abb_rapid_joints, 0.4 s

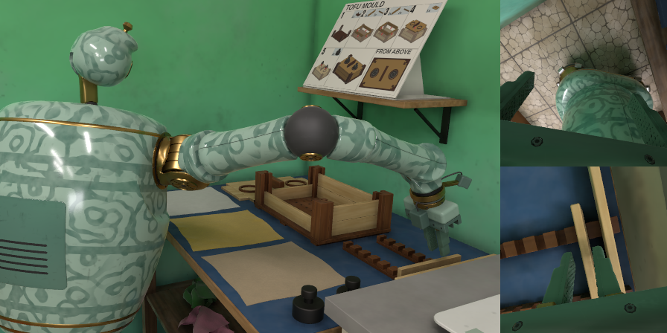R joints 68 126 -80 85 -85 58 -6, 225 -779 897, 24 -29 -93, -77 -64 0, 22. L joints 1 5 -20 128 61 -148 81, 325 165 638, 0 0 -100, 0 -100 0, 110. Torso joints 193. Base. Camera -833 -596 1307, 95 22 -23, 23 -97 2
T_ROB_R: MoveAbsJ [68.2,126.0,-80.3,85.0,-85.1,58.3,-6.5], vmax, fine, tool0;
T_ROB_R: g_MoveTo 22.4;
T_ROB_L: MoveAbsJ [1.2,5.5,-19.6,128.0,60.9,-148.5,81.0], vmax, fine, tool0;
T_ROB_L: g_MoveTo 110.0;
Set_torso [193.3];
Set_base [0.0,0.0,0.0];

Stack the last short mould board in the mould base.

T_ROB_R: MoveAbsJ [71.5,123.8,-86.3,85.6,-87.2,53.3,-2.8], vmax, fine, tool0;
T_ROB_L: MoveAbsJ [1.2,5.7,-19.7,127.9,60.8,-148.2,80.9], vmax, fine, tool0;
